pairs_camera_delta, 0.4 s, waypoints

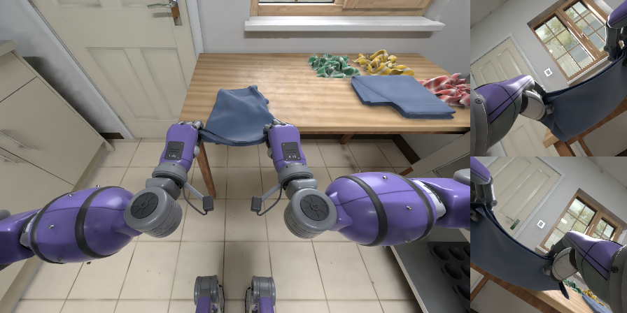R 91 -53 424, -5 -26 96, -5 -96 -26, 0, tips 17 43 122, 23 59 126, 5 57 125, -12 52 122. L -99 -53 425, 7 -25 97, -5 97 25, 0, tips 21 -53 120, 21 -68 125, 4 -51 125, -13 -56 122. Base. Head 0 54. Camera 1215, 0 -58 -81

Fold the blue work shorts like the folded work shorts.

R: position x=+0 y=-47 z=-3 thumb thumb_x=+1 thumb_y=+22 thumb_z=-10 index index_x=-3 index_y=-18 index_z=-7 middle middle_x=+0 middle_y=-9 middle_z=-4 ring ring_x=+0 ring_y=+1 ring_z=-1 | L: position x=+0 y=-46 z=-3 thumb thumb_x=-2 thumb_y=-14 thumb_z=-8 index index_x=+0 index_y=+12 index_z=-3 middle middle_x=+0 middle_y=+9 middle_z=-5 ring ring_x=+0 ring_y=+0 ring_z=+0
